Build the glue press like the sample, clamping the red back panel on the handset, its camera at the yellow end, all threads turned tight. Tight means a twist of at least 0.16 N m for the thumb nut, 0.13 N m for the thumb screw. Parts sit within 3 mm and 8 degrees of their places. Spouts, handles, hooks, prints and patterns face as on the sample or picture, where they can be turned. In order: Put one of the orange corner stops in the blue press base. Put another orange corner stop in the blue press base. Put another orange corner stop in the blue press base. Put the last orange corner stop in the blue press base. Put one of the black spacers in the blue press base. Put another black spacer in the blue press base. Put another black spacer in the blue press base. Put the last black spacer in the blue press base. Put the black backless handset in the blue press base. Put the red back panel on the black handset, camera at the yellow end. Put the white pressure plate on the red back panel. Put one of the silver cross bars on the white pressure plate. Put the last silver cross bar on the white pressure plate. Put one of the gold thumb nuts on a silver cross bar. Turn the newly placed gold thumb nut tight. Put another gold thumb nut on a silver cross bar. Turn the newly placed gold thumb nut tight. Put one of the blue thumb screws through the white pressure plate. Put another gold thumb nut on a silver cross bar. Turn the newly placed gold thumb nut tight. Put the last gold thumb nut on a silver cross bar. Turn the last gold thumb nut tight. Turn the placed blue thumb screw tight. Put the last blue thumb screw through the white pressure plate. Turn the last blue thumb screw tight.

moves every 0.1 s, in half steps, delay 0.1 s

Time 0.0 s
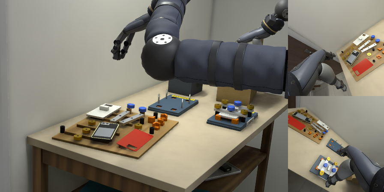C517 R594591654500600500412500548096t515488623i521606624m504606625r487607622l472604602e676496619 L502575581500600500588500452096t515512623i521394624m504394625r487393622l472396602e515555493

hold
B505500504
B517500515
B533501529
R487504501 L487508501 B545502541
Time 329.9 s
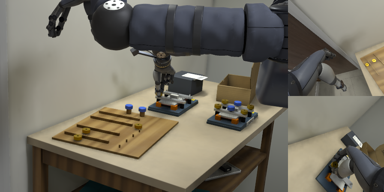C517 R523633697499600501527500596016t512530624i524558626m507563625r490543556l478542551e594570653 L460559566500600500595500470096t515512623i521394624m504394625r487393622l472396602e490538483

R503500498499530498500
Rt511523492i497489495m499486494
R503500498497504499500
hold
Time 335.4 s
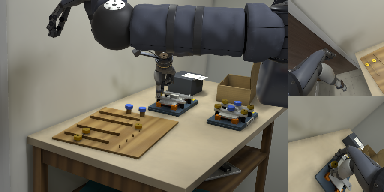C517 R523633697500600500505500600036t515522625i523572626m507573625r490540566l479539559e600567654 L461558566500600500595500470096t515512623i521394624m504394625r487393622l472396602e490538483

R500500500500480500500
R500500500500488500500e510486505
R502500499500494500500
hold
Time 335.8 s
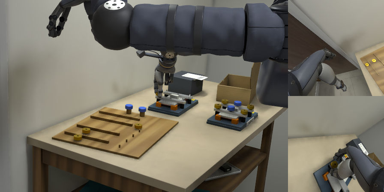C517 R523633697500600500492500600036t515522625i523572626m507573625r490540566l479539559e603565655 L461558566500600500595500470096t515512623i521394624m504394625r487393622l472396602e490538483

hold
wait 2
Rt500506500i500494500m500495500
hold
Rt500506500i500493500m500495500
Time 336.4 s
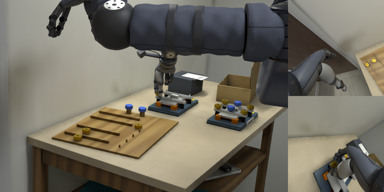C517 R524633697500600500491500600028t515526625i524568626m507569625r490540566l479539559e603565656 L461559566500600500595500470096t515512623i521394624m504394625r487393622l472396602e490538483

Rt500505500i500493500m500495500
Rt500501500i500493500m500495500
Ri500493499m500495500
Rt500500499i500498499m500495500
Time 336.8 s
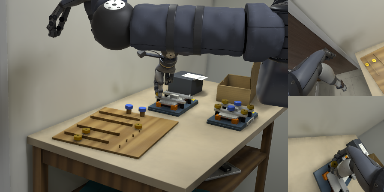C517 R524633697500600500491500600021t515527625i524562626m507563625r490540566l479539559e603565656 L461558566500600500595500470096t515512623i521394624m504394625r487393622l472396602e490538483

Rm500495500
Rt501508498i499495498m499498499
Rt502520494i498488496m499493496r500501498l500501498
Rt503527491i498485495m499489494r500500497l501500497
R499498498r500500497l501500497
Ri497485495r500500497l501501497
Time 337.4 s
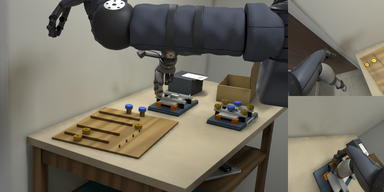C517 R524633697500600500491500600016t514530624i525561625m506561625r490540563l479539557e603565655 L461558567500600500595500470096t515512623i521394624m504394625r487393622l472396602e490538483

Rr500500497l501500498
Rr500500497l500500498
Rr500500497l500500498
hold
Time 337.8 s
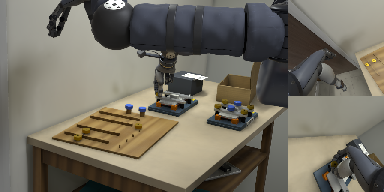C517 R524633697500600500491500600016t514530624i524561626m506561625r490540559l479540553e603565655 L461558567500600500595500470096t515512623i521394624m504394625r487393622l472396602e490538483

Rr500501497l500501498
R499498498500508500500
R499498498500524500500
R499498498500534500500
R499498498500538500500t506526491i497484495m499488495r499501499l500501499
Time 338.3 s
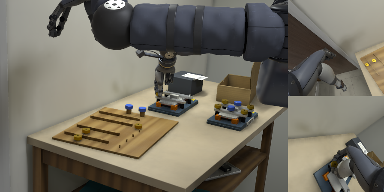C517 R523633697500600500503500600016t512530624i524561626m506561625r490541557l479540552e599567654 L461558567500600500595500470096t515512623i521394624m504394625r487393622l472396602e490538483

R500498500500540500500t508529489i497483494m499486494
R502498499500540500500t510532487i497482493m499484492r500502499
R502498499500530500500t512534485m499483491
R502498499500514500500m499482491
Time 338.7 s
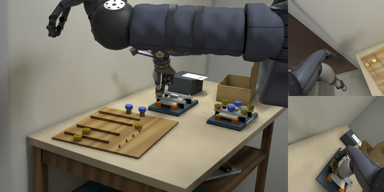C517 R523633697500600500531500595015t510530624i525558626m506563625r490542556l478541551e592570652 L460559566500600500595500470096t515512623i521394624m504394625r487393622l472396602e491538483

Rt510533486
hold
Rt507532486i495483492
hold
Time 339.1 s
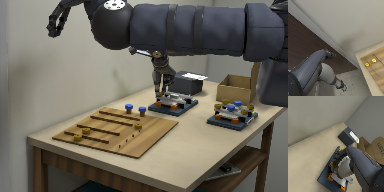C517 R523633697500600500533500594014t515531624i526558625m504561625r490543556l478541551e592570652 L460559566500600500595500470096t515512623i521394624m504394625r487393622l472396602e490538483

hold
hold
R503498501
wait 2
R503498501500518500500
R503498501500532500500
R502498499502524499500
hold
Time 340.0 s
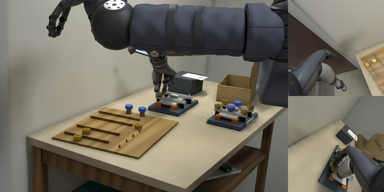C517 R523633697500600500546500589013t513531624i526558625m504561625r490543556l478541551e588571650 L460559566500600500595500470096t515512623i521394624m504394625r487393622l472396602e490538483

hold
Ri494482492
R503498501499504498500
R504498499499518498500
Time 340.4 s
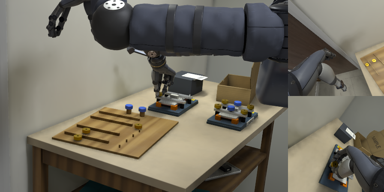C517 R523633698500600501547500588014t512531624i523559625m504561625r490543556l478541551e587571650 L460559567500600500595500470096t515512623i521394624m504394625r487393622l472396602e490538483

R505498497500530500500
R505498497500522500500t512533485i498482492
hold
hold
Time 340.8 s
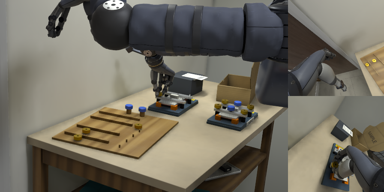C517 R523633698500600500559500581014t510531623i523558625m504562625r490543556l478541551e583572649 L460559567500600500595500470096t515512623i521394624m504394625r487393622l472396602e490538483

hold
R505498497500520500500
R505498497500532500500
R505498497499524498500t514533486i497482492m501482491
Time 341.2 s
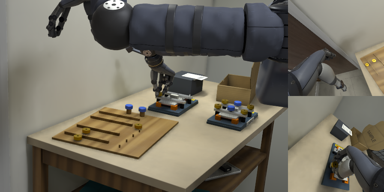C517 R523633698499600501565500576014t510531623i523558625m504562625r490543556l478541551e580572647 L460559567500600500595500470096t515512623i521394624m504394625r487393622l472396602e490538483

hold
Rt516533486
hold
R502498499500500500500
